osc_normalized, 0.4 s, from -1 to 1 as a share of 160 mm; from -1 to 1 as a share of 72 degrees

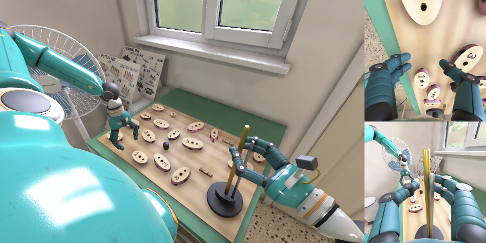R 402 -31 270, 20 98 0, 98 -20 1, 24, tips 0 -20 145, 12 21 147, -12 21 147. L 305 410 47, 1 -14 -99, 100 3 0, 57, tips 0 38 146, 12 -37 147, -12 -37 147. Base. Camera 118 -119 564, 55 55 -63, 71 -71 -1

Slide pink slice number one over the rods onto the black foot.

[0.000, 0.000, 0.000, 0.000, 0.000, 0.000, 0.59, 0.000, 0.000, 0.000, 0.000, 0.000, 0.000, 0.000, 0.000, 0.000, -0.001, -0.054, 0.019, 0.000, 0.000, 0.003, 0.08, 0.000, 0.000, 0.000, 0.000, 0.000, 0.000, 0.000, 0.000, 0.000, 0.000, 0.000, 0.000]
